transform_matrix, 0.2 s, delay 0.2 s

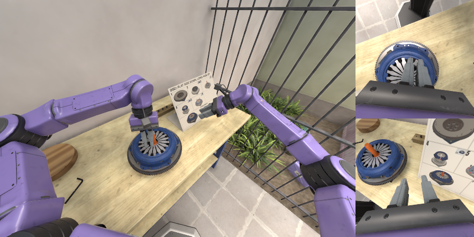R 615 -21 1029, 5 77 -64, 100 -6 0, 32. L 384 179 1038, -28 -10 -95, -36 93 0, 11. Base. Camera 132 15 1427, 72 14 -68, 19 -98 0
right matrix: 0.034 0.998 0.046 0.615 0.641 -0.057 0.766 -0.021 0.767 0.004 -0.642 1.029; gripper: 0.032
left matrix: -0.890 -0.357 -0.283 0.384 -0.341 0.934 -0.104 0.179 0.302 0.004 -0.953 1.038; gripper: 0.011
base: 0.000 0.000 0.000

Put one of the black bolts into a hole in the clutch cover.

right matrix: 0.034 0.998 0.047 0.615 0.641 -0.057 0.765 -0.021 0.767 0.004 -0.642 1.029
left matrix: -0.950 -0.049 -0.310 0.332 -0.046 0.999 -0.016 0.152 0.310 -0.001 -0.951 0.979; gripper: 0.000
